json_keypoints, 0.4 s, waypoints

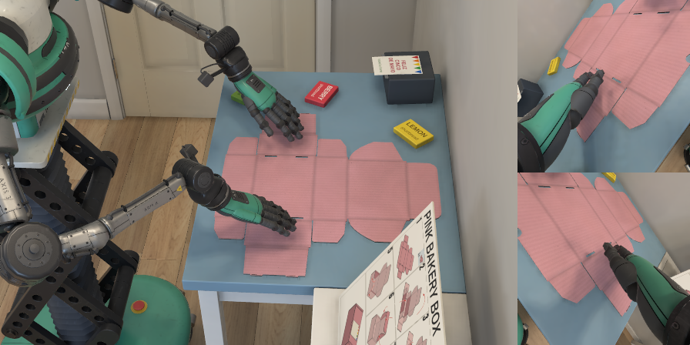R 437 -145 875, -9 -4 -99, 91 39 -10, 30, tips 56 104 75, 27 143 97, 4 154 102, -18 145 98, -40 123 85. L 439 197 873, -9 4 -99, -91 41 10, 29, tips 56 -104 74, 27 -143 97, 4 -153 102, -18 -145 97, -40 -122 85. Base. Camera 623 -1271 2080, -9 73 -67, 100 8 -5
{"right": {"points": [447.8, -139.5, 994.0, 414.0, -154.6, 877.1, 459.7, -134.9, 872.1], "thumb": [55.6, 103.5, 74.6], "index": [26.8, 143.5, 96.7], "middle": [4.1, 153.5, 102.1], "ring": [-17.6, 144.9, 97.6], "little": [-40.2, 122.7, 85.2]}, "left": {"points": [449.9, 191.4, 992.0, 416.2, 206.8, 875.2, 461.0, 186.6, 870.0], "thumb": [55.7, -103.6, 74.1], "index": [26.8, -143.0, 96.5], "middle": [3.8, -153.1, 102.2], "ring": [-17.9, -144.8, 97.0], "little": [-39.6, -122.5, 85.2]}, "base": [0.0, 0.0, 0.000]}

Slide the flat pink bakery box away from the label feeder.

{"right": {"points": [447.9, -140.4, 987.6, 414.2, -155.6, 870.7, 460.0, -135.9, 865.7], "thumb": [56.1, 103.3, 74.6], "index": [26.9, 143.5, 96.8], "middle": [4.0, 153.5, 102.1], "ring": [-17.6, 144.1, 98.3]}, "left": {"points": [449.6, 192.6, 985.9, 415.6, 208.1, 869.1, 461.0, 187.7, 863.9], "thumb": [55.8, -103.5, 74.9], "index": [26.9, -143.0, 96.5], "middle": [3.8, -153.2, 102.1], "little": [-39.5, -122.0, 85.9]}}
